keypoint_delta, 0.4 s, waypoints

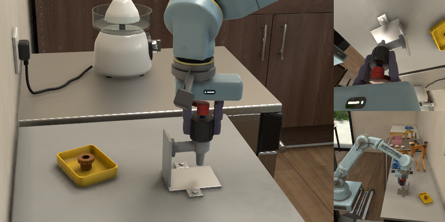R 49 393 825, 0 100 0, -100 0 -3, 37. Camera 495, 1 41 91, 100 -3 0

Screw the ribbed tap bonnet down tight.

R506502516457499480544499516
